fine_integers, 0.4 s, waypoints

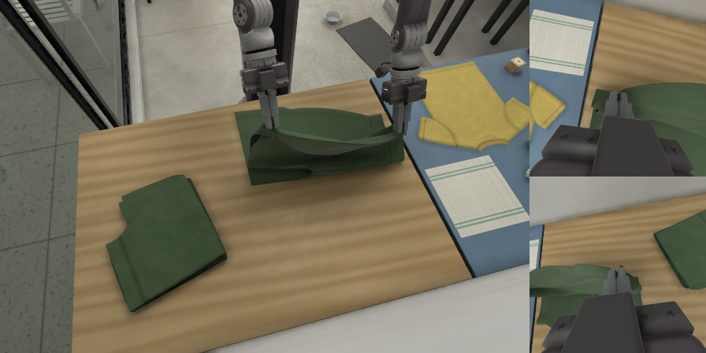R 585 -172 269, 66 2 -75, 3 -100 0, 5. L 608 178 165, 57 -1 -82, -2 -100 0, 5. Base. Camera 996 -284 841, -44 10 -89, 24 97 -1
58478,-17225,26871,-29326,-405,-10960,525,60787,17791,16481,29867,-294,9440,549,0,0,0

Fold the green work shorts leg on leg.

59915,-17235,26459,-29224,-424,-11284,704,61589,17792,16287,29799,-314,9697,444,7,-1,0
